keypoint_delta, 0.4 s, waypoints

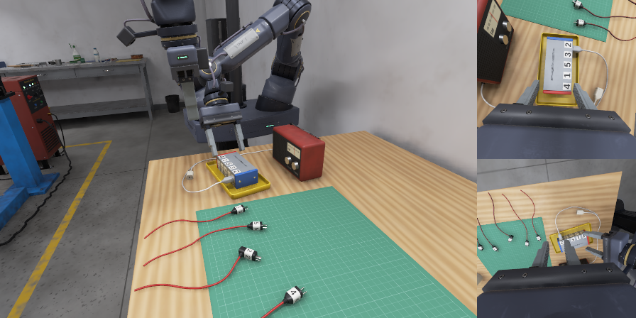R -98 135 509, 5 100 5, -21 -4 98, 30. L -41 285 652, 21 85 -49, -91 -1 -41, 68. Camera 344, -2 44 90, 100 4 0

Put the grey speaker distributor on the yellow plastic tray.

R500500500 L521440530467505518468522514
